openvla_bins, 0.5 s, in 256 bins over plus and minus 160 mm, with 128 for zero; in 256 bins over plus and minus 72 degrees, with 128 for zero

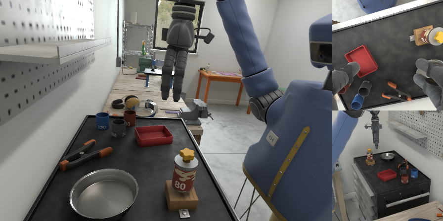R 24 -68 549, -11 92 37, -17 35 -92, 102, tips 0 -63 178, 15 61 178, -15 61 178. Camera 385, 10 -93 -36

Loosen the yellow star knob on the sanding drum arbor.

145 152 44 126 141 133 183 128 128 127 128 127 128 128 127 128
